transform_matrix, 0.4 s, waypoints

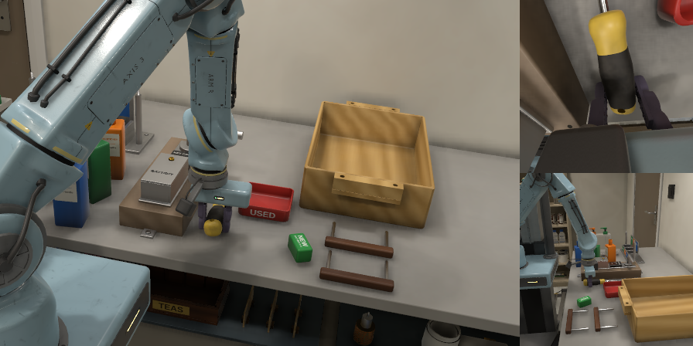R 217 404 15, 0 0 -100, 100 8 0, 32. Camera 439 -476 632, -13 86 -49, 98 19 9
matrix: -0.085 0.996 -0.003 0.217 0.996 0.085 -0.001 0.404 0.000 -0.003 -1.000 0.015; gripper: 0.032

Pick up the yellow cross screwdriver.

matrix: -0.119 0.993 0.006 0.222 0.991 0.119 -0.056 0.402 -0.056 -0.001 -0.998 0.040; gripper: 0.000
